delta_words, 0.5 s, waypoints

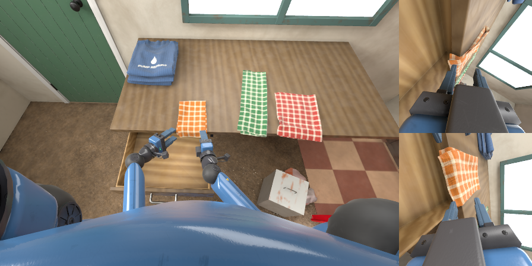R 16 754 384, -14 39 91, 1 -92 39, 42. L -131 759 400, 60 31 74, -1 -92 39, 42. Base. Camera 1595, 0 88 47, 100 0 0

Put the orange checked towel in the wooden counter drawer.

R left 3 down 27 near 12 tipaway 10 ccw 2 open 3 L right 8 down 22 near 20 tipaway 10 ccw 9 tipleft 4 open 3 B500500500
